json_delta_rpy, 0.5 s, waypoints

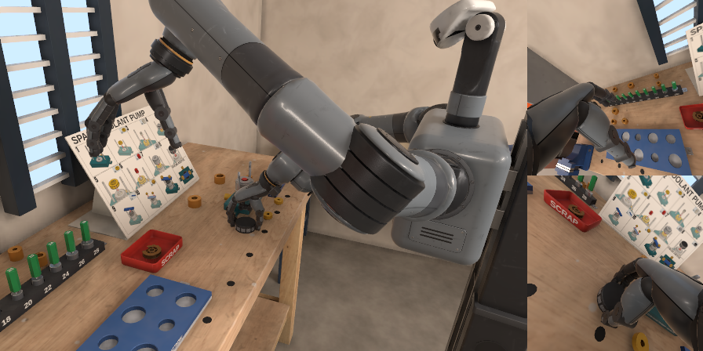R 523 27 17, 0 0 -100, 99 15 0, 53, tips 17 11 124, 27 81 125, 6 80 125, -13 40 67. L 515 416 373, 0 0 -100, -79 -61 0, 96, tips 17 13 122, 29 -106 123, 6 -107 125, -18 -107 121. Base. Camera 68 860 588, 40 -82 -41, -89 -45 5

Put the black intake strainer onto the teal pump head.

{"right": {"position": {"x": 1.2, "y": -2.1, "z": 51.6}, "grip": 0.37, "thumb": {"thumb_x": 1.2, "thumb_y": 19.1, "thumb_z": -2.7}, "index": {"index_x": -1.1, "index_y": -11.0, "index_z": -1.1}, "middle": {"middle_x": 0.0, "middle_y": -11.8, "middle_z": -3.0}, "ring": {"ring_x": 0.0, "ring_y": 0.1, "ring_z": -5.2}}, "left": {"position": {"x": 0.3, "y": -0.2, "z": -0.1}}}
